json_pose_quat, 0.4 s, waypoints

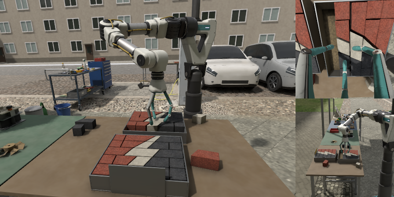R 335 -412 79, 0 0 -100, -57 82 0, 66, tips 0 -48 199, 32 18 200, -29 17 199. Base. Camera 1026 -657 404, -92 26 -28, 28 96 -2
{"arm": {"position": [0.335, -0.412, 0.079], "rotation": [0.000, -0.300, 0.954, -0.001], "gripper": 0.066, "thumb": [0.000, -0.048, 0.199], "index": [0.032, 0.018, 0.200], "middle": [-0.029, 0.017, 0.199]}, "base": [0.000, 0.000, 0.000]}

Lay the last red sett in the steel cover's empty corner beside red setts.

{"arm": {"position": [0.440, -0.377, 0.087], "rotation": [0.000, -0.267, 0.964, 0.001], "gripper": 0.092, "thumb": [0.000, -0.056, 0.200], "index": [0.044, 0.026, 0.200], "middle": [-0.044, 0.026, 0.199]}}
